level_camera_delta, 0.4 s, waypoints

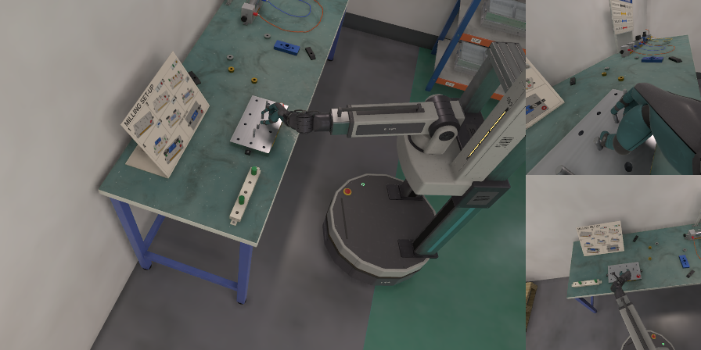R 98 1351 1200, -74 66 7, 7 -3 100, 19, tips 15 22 122, 16 74 123, 7 36 86, -9 31 78, -18 32 70. Base. Camera 1415, 6 83 55, 100 -7 0

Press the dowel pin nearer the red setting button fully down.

R500511500499500500499t501500500i497497500m500500500r500500499l500500500 B500500500
